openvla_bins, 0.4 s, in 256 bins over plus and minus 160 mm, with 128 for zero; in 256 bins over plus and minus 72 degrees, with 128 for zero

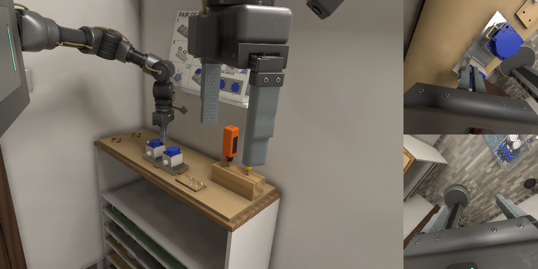R 29 -5 310, -5 93 35, 32 35 -88, 110. L -162 18 1211, -5 93 35, -33 32 -89, 8. Base. Camera 570, 5 -93 -35

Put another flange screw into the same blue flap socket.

128 128 128 128 128 128 255 128 132 129 128 128 128 0 128 128 128
